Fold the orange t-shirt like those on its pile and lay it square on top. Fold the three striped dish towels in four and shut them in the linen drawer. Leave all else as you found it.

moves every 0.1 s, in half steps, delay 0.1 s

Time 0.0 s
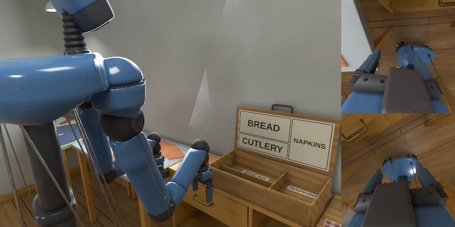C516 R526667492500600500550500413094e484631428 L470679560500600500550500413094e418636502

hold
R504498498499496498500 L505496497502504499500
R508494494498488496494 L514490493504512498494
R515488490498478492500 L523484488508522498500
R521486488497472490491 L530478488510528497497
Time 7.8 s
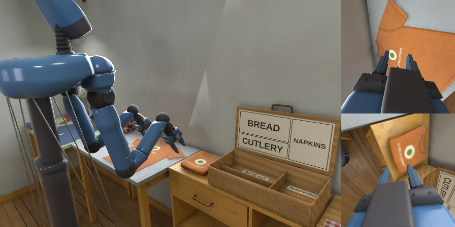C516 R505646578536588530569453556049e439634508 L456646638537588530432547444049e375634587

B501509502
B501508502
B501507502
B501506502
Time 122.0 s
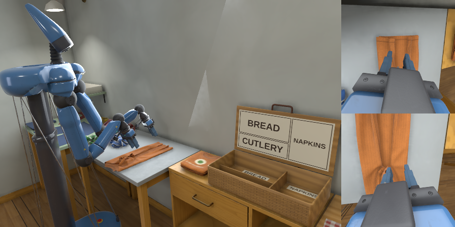C516 R430662632534593516580481443035e366648570 L460662684542591500544480412033e364644672

R498504487494474501500 L479494517513516498500
R496504484492468502511 L476494519515520499500
R496508484491466500500 L475492521515520499500
R495510485491466500504 L477492521517520498504
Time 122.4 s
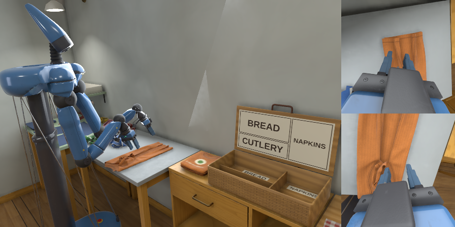C516 R430663630530594518590479461046e365648569 L456660688543590504532488406036e361645672

R494510487492466502500 L476492519517522498500
R494508487492466502505 L478492518517522498500
R494510487491466500500 L479494517517520498500
R495512489491466500504 L478492515517520498500
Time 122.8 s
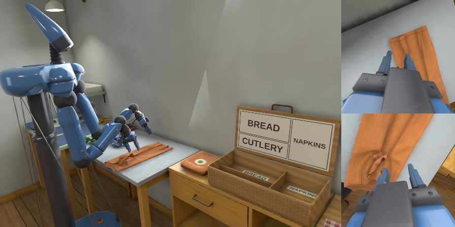C516 R428666626524595519597478491055e364648567 L450659692546589508514502401037e355646672

R493512490489466501500 L478492515516520501503
R493512490489466501504 L480494514516520501500
R494512492492466502500 L482494513517522498500
R492512493492466502500 L479494512517522498500
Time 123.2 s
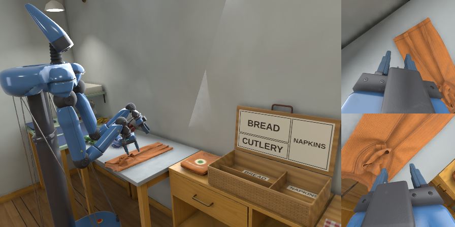C516 R427669624518597517596479519063e364648566 L445657696548587512498515401040e351647671

R489514492489466501500 L479492512518522500500
R489516492489466501500 L479492512520522499503
R488518495490466503500 L480492510520522499500
R487518495488466504500 L480494510519522502500
